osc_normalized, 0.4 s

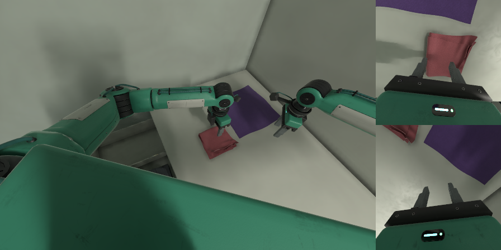R 547 -270 916, -4 5 -100, 99 -12 -5, 50. L 522 -18 860, -5 -4 -100, -79 -61 7, 58. Base. Head 14 57. Camera 124 16 1480, 52 13 -84, 24 -97 0

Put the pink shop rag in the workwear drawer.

[0.000, 0.000, 0.000, 0.000, 0.000, 0.000, 0.08, 0.122, 0.135, -0.074, -0.004, 0.021, 0.000, 0.01, 0.000, 0.000, 0.000, 0.000, 0.000]
